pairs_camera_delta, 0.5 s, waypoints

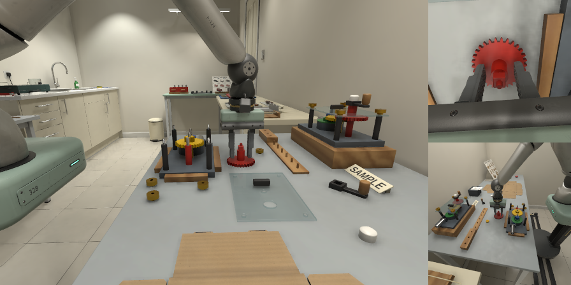R 74 30 622, 1 96 28, -100 2 -5, 38. Base. Camera 1029, -1 -96 -28

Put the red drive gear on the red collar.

position x=+0 y=+0 z=+0 grip=-38 | base forward=+0 left=+0 turn_left=+0.0
